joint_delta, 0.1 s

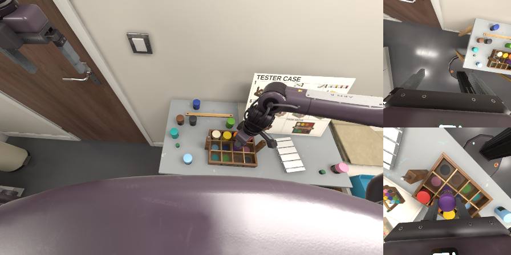R joints 78 55 -106 113 -69 -16 105, 378 -222 107, 0 1 -100, -66 75 1, 40. L joints -10 139 22 109 -77 47 129, 421 333 472, 0 0 -100, 0 -100 0, 110. Torso joints 887. Base. Head 0 62. Camera 120 0 729, 47 0 -88, 0 -100 0

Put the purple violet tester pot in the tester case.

R495497498497505492499490 B500500500 E500500
